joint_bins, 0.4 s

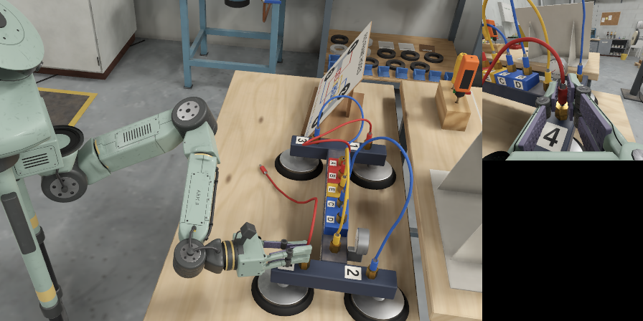R joints 10 112 103 115 155 102 -113, 646 -470 152, 96 -26 -8, -26 -97 2, 13. Torso joints 539. Base. Camera 182 -1110 1023, 34 70 -62, 90 -43 1

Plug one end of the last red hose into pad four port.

130 123 132 127 131 128 125 1 128 128 128 128
